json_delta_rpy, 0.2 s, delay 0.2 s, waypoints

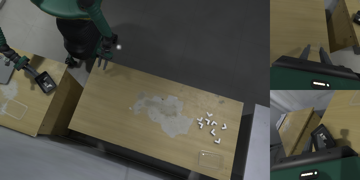R 643 -18 856, 32 78 -55, 63 -60 -49, 20. L 423 415 828, 60 -11 -79, -20 -98 -2, 37. Base. Camera 865 812 2178, -25 -7 -97, -31 95 1

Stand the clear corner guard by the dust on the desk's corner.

{"right": {"position": {"x": 0.1, "y": 0.0, "z": -0.5}, "rotation": {"roll": 0.1, "pitch": -0.4, "yaw": -0.1}}, "left": {"position": {"x": -0.3, "y": 15.6, "z": -46.9}, "rotation": {"roll": 0.2, "pitch": 6.1, "yaw": 6.4}, "grip": 0.25}, "base": {"forward": 0.0, "left": -0.6, "turn_left": 0.0}}
